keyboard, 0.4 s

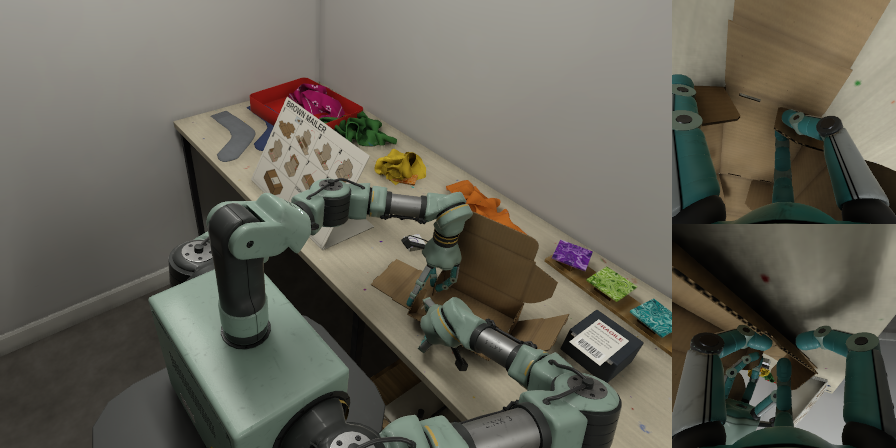R 266 951 784, 5 80 60, -99 -3 13, 29, tips 0 -23 133, 20 12 133, -19 11 133. L 284 946 918, -1 100 -2, -19 2 98, 62, tips 0 6 145, 85 -56 137, -7 -6 146. Base. Camera 984, 2 63 77, 100 -3 0

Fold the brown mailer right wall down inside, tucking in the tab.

R> d1 f1 x14 thumb 0 2 0 index -5 -3 0 middle 5 -3 0 L> d2 f1 s1 k1 e2 j1 x15
